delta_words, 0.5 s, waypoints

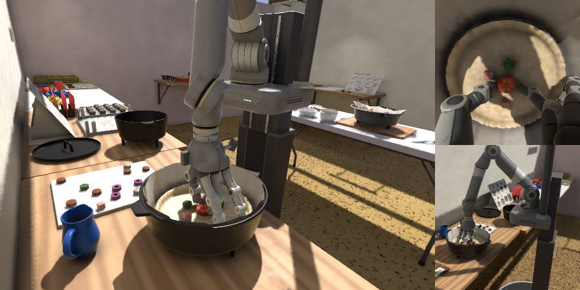R -16 363 540, 2 100 -2, 60 -3 -80, 45, tips 0 -38 176, 30 116 164, 0 30 178, -30 115 165. Base. Camera 439, 2 35 94, 100 -5 0

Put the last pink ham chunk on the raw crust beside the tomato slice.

R left 23 up 78 away 8 cw 10 close 1t500503500i500508494m500502500r500507494
